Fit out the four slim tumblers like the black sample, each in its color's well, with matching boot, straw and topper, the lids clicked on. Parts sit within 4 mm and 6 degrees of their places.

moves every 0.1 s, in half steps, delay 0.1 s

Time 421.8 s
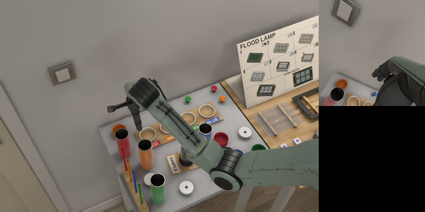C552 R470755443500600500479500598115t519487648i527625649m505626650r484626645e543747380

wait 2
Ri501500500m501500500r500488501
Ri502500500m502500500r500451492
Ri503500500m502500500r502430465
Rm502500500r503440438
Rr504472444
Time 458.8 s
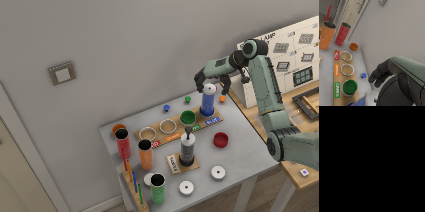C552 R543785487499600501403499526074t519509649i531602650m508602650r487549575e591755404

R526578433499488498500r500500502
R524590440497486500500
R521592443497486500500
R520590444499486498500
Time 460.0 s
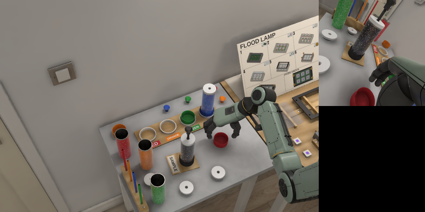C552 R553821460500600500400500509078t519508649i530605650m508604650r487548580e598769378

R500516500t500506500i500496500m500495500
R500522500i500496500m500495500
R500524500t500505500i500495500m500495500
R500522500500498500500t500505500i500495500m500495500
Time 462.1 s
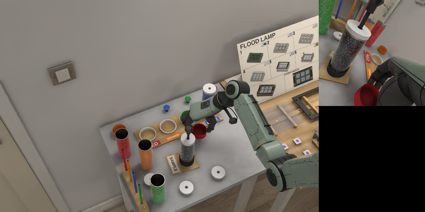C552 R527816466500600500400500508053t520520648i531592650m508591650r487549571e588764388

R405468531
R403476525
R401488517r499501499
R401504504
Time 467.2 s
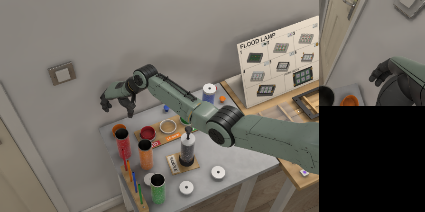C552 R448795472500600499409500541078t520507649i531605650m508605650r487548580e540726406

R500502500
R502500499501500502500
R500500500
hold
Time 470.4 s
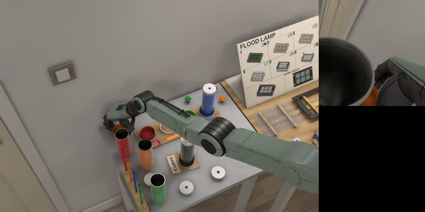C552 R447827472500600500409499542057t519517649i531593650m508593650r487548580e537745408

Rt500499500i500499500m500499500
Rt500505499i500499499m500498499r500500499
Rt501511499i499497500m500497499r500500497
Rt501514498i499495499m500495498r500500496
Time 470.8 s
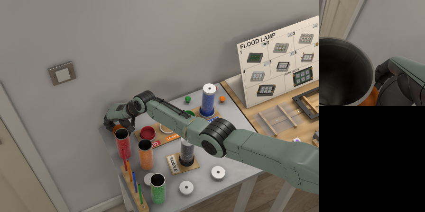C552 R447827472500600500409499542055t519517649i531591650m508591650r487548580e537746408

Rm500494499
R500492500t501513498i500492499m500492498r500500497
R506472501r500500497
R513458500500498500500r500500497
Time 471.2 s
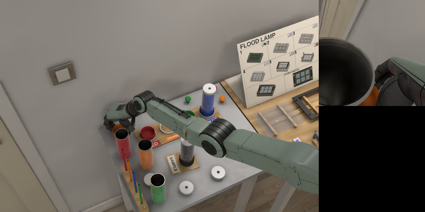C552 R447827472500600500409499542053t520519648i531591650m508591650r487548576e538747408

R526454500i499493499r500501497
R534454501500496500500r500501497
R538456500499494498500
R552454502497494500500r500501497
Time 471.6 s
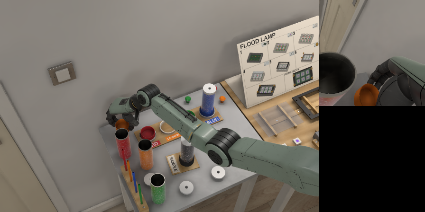C552 R452817472499600501409499540052t520519648i531590650m509590650r487549571e544757404

R572450507497492500500
R590466511499490498500
R599488516499490498500r500502499
R601514515499490498500
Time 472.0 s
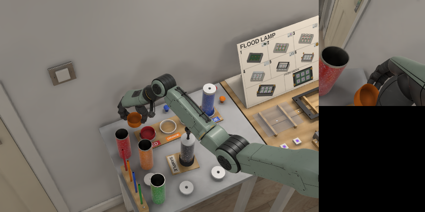C552 R467807474499600501406499535052t520519648i531590650m509590650r487550568e553765404

R598530515499490498500
R594542510496492498500
R589544509497492500500
R566540506499494498500
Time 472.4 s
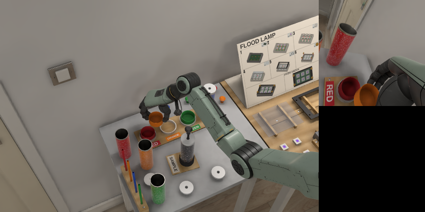C552 R488813477499600500404499529052t520519648i531590650m509590650r487552568e566774403

R539532505
R517522502
hold
hold
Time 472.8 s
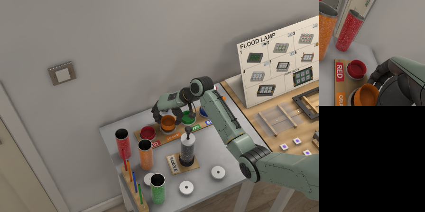C552 R498820478499600500403499526052t520519648i531590650m509590650r487552568e572777401

hold
R500506500
R500512500
R500514500
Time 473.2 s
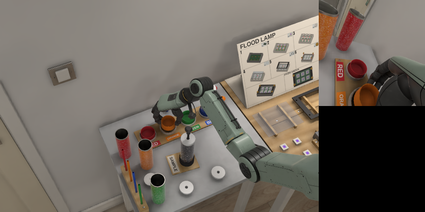C552 R498820478500600500403500526052t520519648i531590650m509590650r487552568e571777401

R500514500
R500514500
R500512500
R500510500
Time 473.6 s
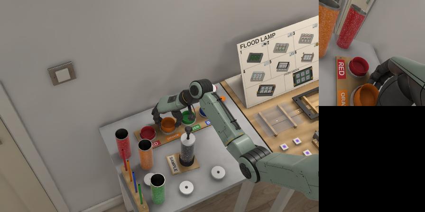C552 R498824478500600500403500526052t520519648i531590650m509590650r487552568e572777401

R500506500
hold
hold
Rt500510499i499495499m500495499
R500500500t500503500i500498500m500498500
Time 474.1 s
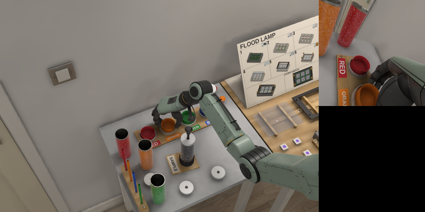C552 R498825478500600500403500526052t520519648i531590650m509590650r487552568e572777401

Rt500499500i500501500m500501500
hold
Ri500501500m500501500
Rt500499500i500501500m500501500
Rt500497500i500503500m500503500
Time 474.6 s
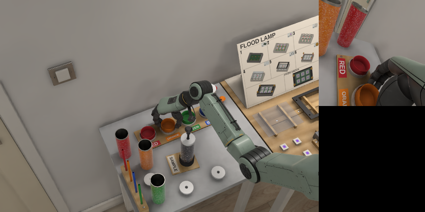C552 R498825478500600500403500526056t520517648i531592650m509592650r487552568e572777401

Rt500493500i500508500m500509500r500498503
Rt500491500i500511500m500511500r500499506
Rt500495500r500499506
Rr500499507
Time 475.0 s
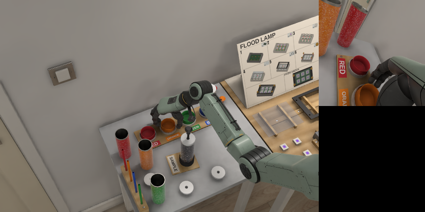C552 R498825478500600500403500526073t519509649i531601650m509601650r487551572e572777401

Rr500498505
Rr500498505
hold
R500496500
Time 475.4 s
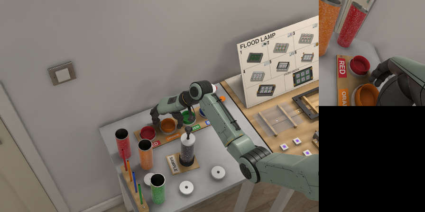C552 R498825478500600500403500526075t519509648i531603650m509603650r487548579e572777401

R500474500
R498450497
R480434488
R461428477
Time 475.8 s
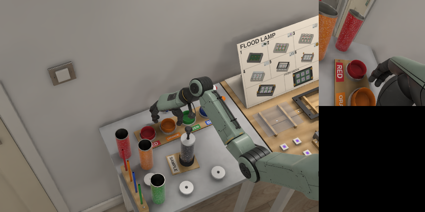C552 R497818477500600500404500526075t519509648i531603650m509603650r487548580e571777401

R447430468
R438434463
R436436461
R438434463
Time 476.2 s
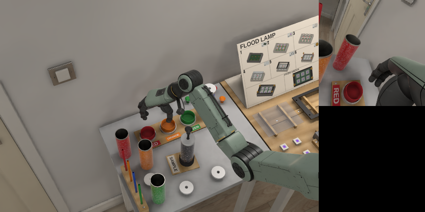C552 R485803470500600500404500526075t519509648i531603650m509603650r487548580e565774401

R438440457
R437448453
R431466448
R427484443
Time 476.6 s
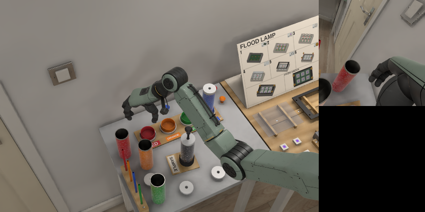C552 R471790460500600500404500526075t519509648i531603650m509603650r487548580e556770400

R427496443
R432500449
R452506464
R475512481
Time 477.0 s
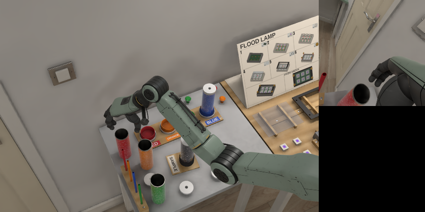C552 R456789448500600500403500526075t519509648i531603650m509603650r487548580e547767395

R491508492
hold
hold
R500512500t500504500i500496500m500496500
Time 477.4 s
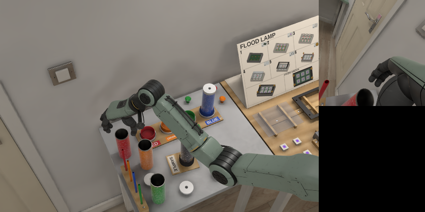C552 R454791447500600500403500526075t519509648i531603650m509603650r487548580e546767394

R500522500t500506500i500495500m500495500
R501532502i500495500m500495500
R501534502t500505500i500495500m500495500
R500530500t500504500i500495500m500495500
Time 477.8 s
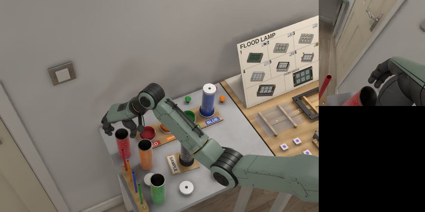C552 R454796447500600500403500526065t519514648i531598650m509598650r487548580e547768393

R500522500t500504500i500495500m500495500
Rt500504500i500495500m500495500
R502502499t500504500i500495500m500495500
Rt500504500i500495500m500495500
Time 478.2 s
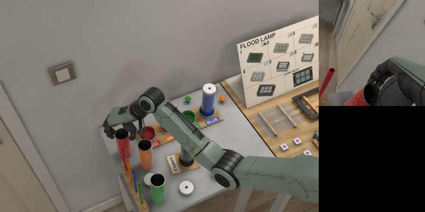C552 R454800447500600500403500526054t520519648i531592650m509592650r487548580e548770392

R500500500t500504500i500495500m500495500
Rt500504500i500495500m500498500
Rt499500500i499500500
Rt500507499i499498499m500497499r500500499
Rt501514498i499494499m499493498r500500496
R501496502t502518497i499491498m499491497
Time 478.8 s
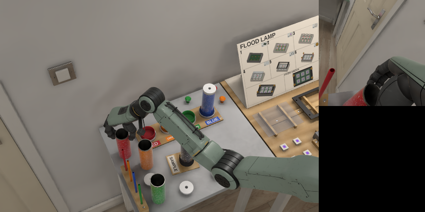C552 R454800447500600500403500526048t519521649i531588650m509588650r487548580e548770392

R502482503r500500496
R508462507t501518497i499490499m500490498r500500497
R526446523i499491499r500500497
R546440543r500501497
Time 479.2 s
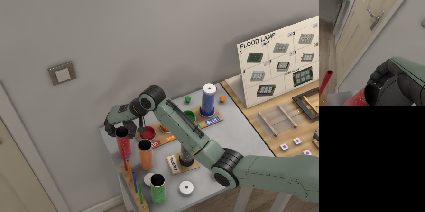C552 R454796448500600500403500526046t520522648i531587650m508587650r487548575e547769393

R560442557m500491497r500501497
R565450563
R567478562r500501497
R564506552
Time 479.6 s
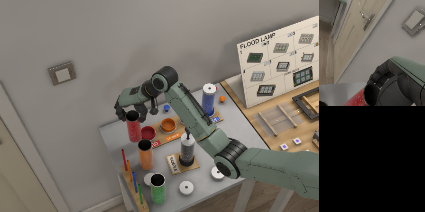C552 R466784459499600500404499526045t519522649i531586650m508587650r487549571e551766401

R546522535
R525526519r500501498
R511518507
hold
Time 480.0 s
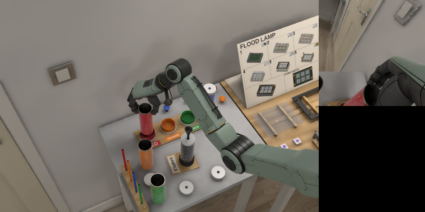C552 R477788467499600500403500526045t519522649i531586650m508587650r487550568e556767404

hold
hold
hold
hold
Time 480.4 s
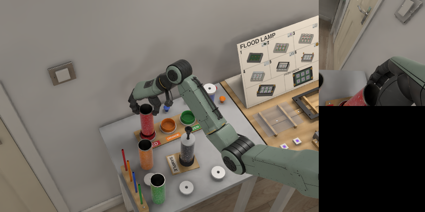C552 R477788468500600500403500526045t519522649i531586650m508587650r487551567e557768404

R499504498
R499510496
R500514497
R500514500
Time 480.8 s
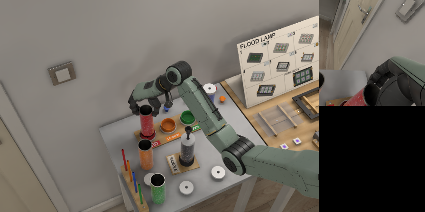C552 R477790467500600500403500526045t519522649i531586650m508587650r487551567e557768404

R500520500
R500522500
R500522503
R500516503498498501500
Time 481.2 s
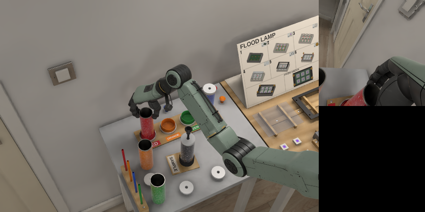C552 R476794467500600500403500526045t519522649i531586650m508587650r487551567e558769403

R500510500
R500506500500500500500
hold
hold
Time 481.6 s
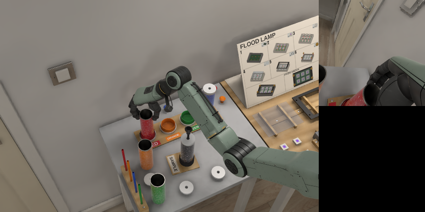C552 R476797468500600499403500525045t519522649i531586650m508587650r487551567e558770403

hold
Rt501514498i500494499m500493498r500501500
Rt500505500i500498500m500498500r500501500
Rt500499500i500501500m500501500r500499500
Rr500499500
Ri500501500m500501500
Rt500499500i500501500
Rt500497500i500503500m500503500
Rt500493500i500508500m500508500r500499504
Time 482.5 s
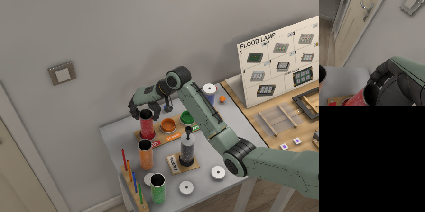C552 R476797468500600499403500526050t519520649i531588650m508589650r487551567e558770403

Rt500492500i500510500m500510500r500499506
Rt500491500i500511500m500511500r500497508
Rt500495500r500499507
Rr500499506
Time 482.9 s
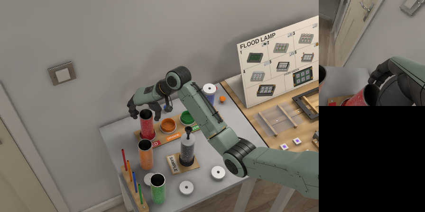C552 R476797468500600499403500525068t519512649i531599650m508599650r487549573e558770403

hold
Rr500500502
hold
hold
R500496500
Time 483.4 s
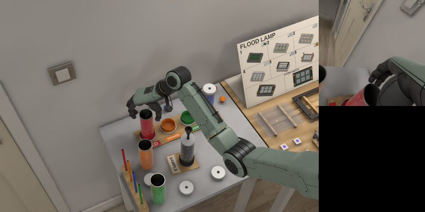C552 R476797468500600499403500526074t519509649i531602650m508603650r487548579e558770403

R500474500
R500452497
R503452485
R508464465
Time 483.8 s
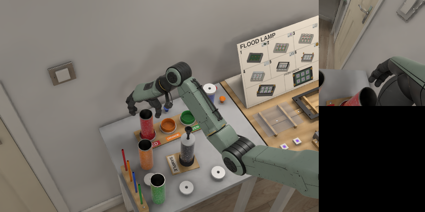C552 R476790467499600499403500526074t519509649i531602650m508603650r487548579e557768404

R519474437
R528478412
R536486403
R540494402
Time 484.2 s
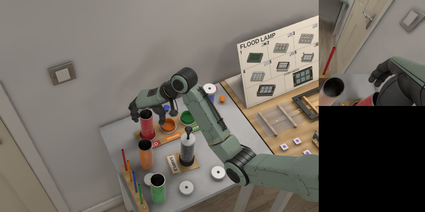C552 R481784452499600500403499526074t519509649i531602650m508603650r487548579e559774397

R548508406
R555520411
R558536419
R560548425499500498500
